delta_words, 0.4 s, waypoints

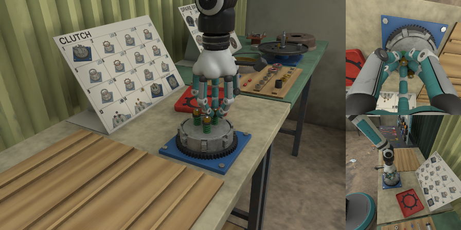R 86 299 609, 0 100 -1, -98 0 -18, 21, tips 0 -18 147, 17 -5 147, 11 15 146, -11 15 146, -18 -6 147. Camera 398, -3 45 89, 100 6 0

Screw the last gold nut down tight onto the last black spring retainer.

R right 0 ccw 49 open 1t500500500i500500500m500500500r500500500l500500500
